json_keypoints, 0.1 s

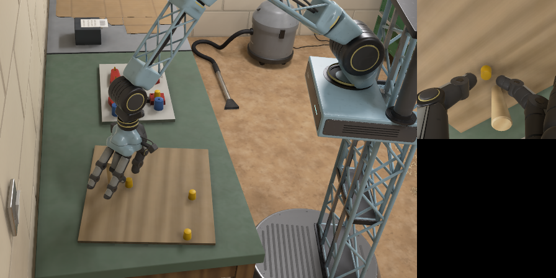R 725 291 925, -1 0 -100, 58 82 0, 32, tips 0 -29 176, 30 118 163, 0 27 178, -30 124 157. Base. Camera 540 1535 2031, -3 -79 -61, -100 -3 9
{"arm": {"points": [725.7, 290.2, 1045.5, 709.8, 269.3, 925.5, 739.7, 311.7, 925.4], "thumb": [0.0, -28.6, 176.2], "index": [30.3, 117.7, 163.1], "middle": [0.0, 26.6, 178.2], "ring": [-30.3, 124.4, 156.8]}, "base": [0.0, 0.0, 0.000]}

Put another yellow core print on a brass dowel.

{"arm": {"points": [725.9, 290.3, 1042.2, 709.8, 269.4, 922.3, 739.9, 311.9, 922.1], "thumb": [0.0, -28.4, 176.3], "index": [30.3, 122.6, 159.2], "middle": [0.0, 26.7, 178.1]}, "base": [0.2, 0.0, 0.000]}
